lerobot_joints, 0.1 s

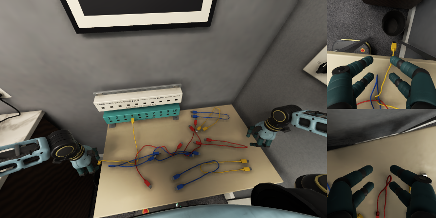R joints 46 96 -80 99 88 -56 -163, 326 -526 853, 0 -1 -100, -97 22 0, 30, tips 18 -23 131, 19 23 131, -19 23 131, -19 -23 131. L joints 90 72 -125 124 69 -62 -118, 344 280 853, 0 0 -100, 100 7 0, 30, tips 19 23 131, 19 -23 131, -19 -23 131, -19 23 131. Torso joints 754. Base. Camera 127 -14 1449, 63 -11 -77, -17 -99 0
{"right_j1.pos": 45.8, "right_j2.pos": 96.0, "right_j3.pos": -80.1, "right_j4.pos": 99.1, "right_j5.pos": 88.2, "right_j6.pos": -55.8, "right_j7.pos": -162.8, "right_grip.pos": 27, "right_thumb_x.pos": 18.5, "right_thumb_y.pos": -23.3, "right_thumb_z.pos": 131.1, "right_index_x.pos": 18.6, "right_index_y.pos": 23.3, "right_index_z.pos": 131.0, "right_middle_x.pos": -18.6, "right_middle_y.pos": 23.1, "right_middle_z.pos": 131.1, "right_ring_x.pos": -18.6, "right_ring_y.pos": -23.2, "right_ring_z.pos": 130.7, "left_j1.pos": 90.0, "left_j2.pos": 71.7, "left_j3.pos": -124.5, "left_j4.pos": 123.8, "left_j5.pos": 69.0, "left_j6.pos": -61.8, "left_j7.pos": -118.4, "left_grip.pos": 27, "left_thumb_x.pos": 18.7, "left_thumb_y.pos": 23.0, "left_thumb_z.pos": 131.2, "left_index_x.pos": 18.6, "left_index_y.pos": -22.8, "left_index_z.pos": 131.1, "left_middle_x.pos": -18.6, "left_middle_y.pos": -22.7, "left_middle_z.pos": 130.9, "left_ring_x.pos": -18.6, "left_ring_y.pos": 22.8, "left_ring_z.pos": 131.0, "t1.pos": 753.7, "forward.pos": 0.0, "left.pos": 0.0, "turn_left.pos": 0.0}

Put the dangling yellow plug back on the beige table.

{"right_j1.pos": 45.9, "right_j2.pos": 96.0, "right_j3.pos": -80.1, "right_j4.pos": 99.1, "right_j5.pos": 88.2, "right_j6.pos": -55.8, "right_j7.pos": -162.9, "right_grip.pos": 27, "right_thumb_x.pos": 18.5, "right_thumb_y.pos": -23.6, "right_thumb_z.pos": 131.1, "right_index_x.pos": 18.6, "right_index_y.pos": 23.8, "right_index_z.pos": 130.9, "right_middle_x.pos": -18.6, "right_middle_y.pos": 23.4, "right_middle_z.pos": 131.0, "right_ring_x.pos": -18.6, "right_ring_y.pos": -23.8, "right_ring_z.pos": 130.6, "left_j1.pos": 89.1, "left_j2.pos": 68.9, "left_j3.pos": -125.2, "left_j4.pos": 114.4, "left_j5.pos": 72.1, "left_j6.pos": -57.6, "left_j7.pos": -139.2, "left_grip.pos": 27, "left_thumb_x.pos": 18.8, "left_thumb_y.pos": 23.3, "left_thumb_z.pos": 131.3, "left_index_x.pos": 18.6, "left_index_y.pos": -23.5, "left_index_z.pos": 131.3, "left_middle_x.pos": -18.6, "left_middle_y.pos": -23.3, "left_middle_z.pos": 131.0, "left_ring_x.pos": -18.6, "left_ring_y.pos": 23.6, "left_ring_z.pos": 131.0, "t1.pos": 753.7, "forward.pos": 0.0, "left.pos": 0.0, "turn_left.pos": 0.0}
